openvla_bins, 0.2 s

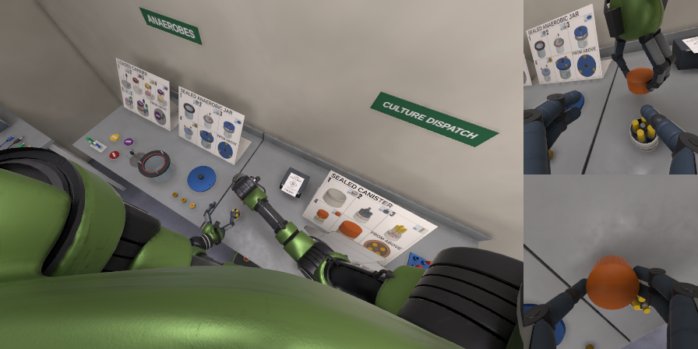R -88 94 927, 0 45 89, 43 81 -41, 51, tips 0 -33 144, 12 35 147, -12 35 146. L -173 159 847, 18 -67 72, 88 43 18, 75, tips 0 47 146, 12 -45 147, -12 -46 147. Base. Camera 1789, 0 -45 -89

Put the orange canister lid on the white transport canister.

113 151 113 129 118 108 74 128 128 128 128 128 128 128 128 128 132 144 149 122 152 139 154 128 128 128 128 128 128 128 128 128 128 128 128
